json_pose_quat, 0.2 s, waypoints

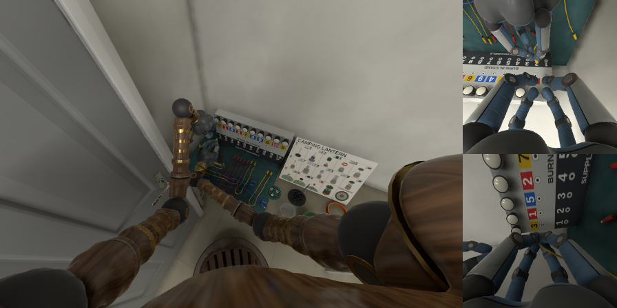R 748 -23 177, 87 -48 -9, 32 71 -63, 0, tips 0 -11 180, 9 0 179, 0 9 179, -11 2 179. L 755 -2 294, 37 -32 -87, -9 92 -38, 19, tips 0 19 179, 19 0 179, -1 -19 179, -19 0 179. Base. Head -10 54. Camera 108 -13 945, 57 -11 -81, -18 -98 0
{"right": {"position": [0.748, -0.023, 0.177], "rotation": [0.561, -0.068, 0.734, -0.377], "gripper": 0.000, "thumb": [0.000, -0.011, 0.180], "index": [0.009, 0.000, 0.179], "middle": [0.000, 0.009, 0.179], "ring": [-0.011, 0.002, 0.179]}, "left": {"position": [0.755, -0.002, 0.294], "rotation": [0.178, -0.081, 0.964, -0.180], "gripper": 0.019, "thumb": [0.000, 0.019, 0.179], "index": [0.019, 0.000, 0.179], "middle": [-0.001, -0.019, 0.179], "ring": [-0.019, 0.000, 0.179]}, "base": [0.000, 0.000, 0.000], "head": [-0.183, 0.948]}

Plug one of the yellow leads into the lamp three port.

{"right": {"position": [0.784, -0.016, 0.180], "rotation": [0.553, -0.070, 0.717, -0.419], "gripper": 0.001, "thumb": [0.000, 0.014, 0.164], "index": [-0.023, 0.000, 0.156], "middle": [0.000, -0.022, 0.156], "ring": [0.021, 0.000, 0.156]}, "left": {"position": [0.755, 0.002, 0.300], "rotation": [0.194, -0.072, 0.964, -0.169], "thumb": [0.000, 0.020, 0.179], "index": [0.020, 0.000, 0.179], "middle": [0.000, -0.019, 0.179], "ring": [-0.020, 0.000, 0.179]}, "head": [-0.182, 0.947]}
